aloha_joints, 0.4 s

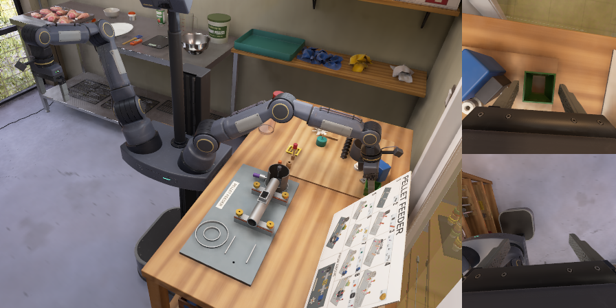R joints -34 -13 -26 89 -26 105 3, 297 -340 249, 0 0 -100, 0 -100 0, 110. L joints 107 36 20 38 -10 68 -1, -24 857 56, -1 31 -95, 100 6 0, 73. Torso joints 586. Base. Camera 1055 741 910, -72 -31 -62, -44 90 5
[1.864, 0.637, 0.341, 0.665, -0.174, 1.194, -0.019, 0.67, -0.595, -0.231, -0.449, 1.550, -0.462, 1.832, 0.046, 1.00, 0.586, 0.000, 0.000, 0.000]

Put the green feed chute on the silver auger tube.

[1.862, 0.639, 0.340, 0.661, -0.175, 1.197, -0.019, 0.41, -0.595, -0.231, -0.449, 1.550, -0.462, 1.832, 0.046, 1.00, 0.586, 0.000, 0.000, 0.000]
